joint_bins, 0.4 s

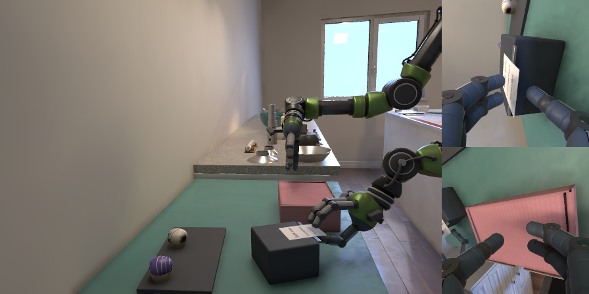R joints 0 23 67 70 -86 91, 617 -50 146, 4 50 -87, -6 -87 -50, 26, tips 0 -22 145, 12 21 147, -12 21 146. L joints -6 -11 90 -23 -50 41, 554 273 75, 88 40 -26, -24 -10 -97, 25, tips 0 22 145, 12 -20 147, -12 -20 147. Torso joints 786. Base. Camera 608 979 394, 22 -96 -18, -98 -21 -4

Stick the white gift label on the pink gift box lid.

128 128 128 128 128 128 42 128 131 128 128 123 129 128 125 128 128 128 128 128 128 127 37 128 125 129 128 133 128 128 133 128 128 128 128 128
